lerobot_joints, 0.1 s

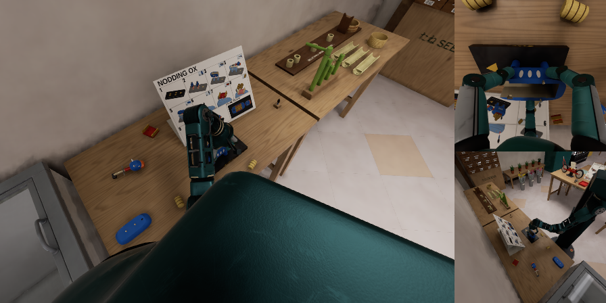R joints 58 28 94 -37 -106 -110, 279 -424 90, 12 -5 -99, 78 62 6, 69, tips 0 -40 152, 34 20 152, -42 24 152. Torso joints 667. Base. Head -64 58. Camera 60 -62 747, 23 -47 -85, -90 -44 0
{"j1.pos": 58.3, "j2.pos": 27.7, "j3.pos": 94.0, "j4.pos": -37.2, "j5.pos": -106.2, "j6.pos": -110.1, "grip.pos": 46, "thumb_x.pos": 0.0, "thumb_y.pos": -39.8, "thumb_z.pos": 151.8, "index_x.pos": 33.9, "index_y.pos": 19.6, "index_z.pos": 151.6, "middle_x.pos": -42.3, "middle_y.pos": 24.4, "middle_z.pos": 152.1, "t1.pos": 666.9, "forward.pos": 0.0, "left.pos": 0.0, "turn_left.pos": 0.0, "pan.pos": -63.8, "tilt.pos": 58.1}

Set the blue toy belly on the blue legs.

{"j1.pos": 58.3, "j2.pos": 27.5, "j3.pos": 93.6, "j4.pos": -37.0, "j5.pos": -105.7, "j6.pos": -109.7, "grip.pos": 36, "thumb_x.pos": -1.0, "thumb_y.pos": -29.8, "thumb_z.pos": 149.4, "index_x.pos": 18.9, "index_y.pos": 22.6, "index_z.pos": 148.6, "middle_x.pos": -20.3, "middle_y.pos": 5.4, "middle_z.pos": 145.1, "t1.pos": 666.9, "forward.pos": -0.1, "left.pos": 0.0, "turn_left.pos": 0.0, "pan.pos": -63.8, "tilt.pos": 58.1}
